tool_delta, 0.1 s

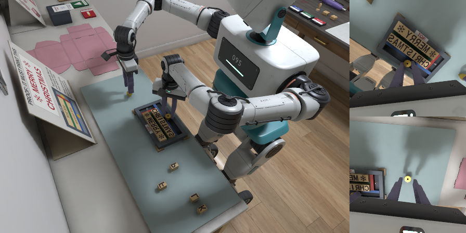R -154 762 822, 0 100 0, -45 0 89, 38. L 26 779 688, 0 100 0, -97 0 25, 24. Base. Camera 1626, 5 75 65, 100 -7 0

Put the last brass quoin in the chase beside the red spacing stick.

R500500500 L501499500499500531495 B500500500
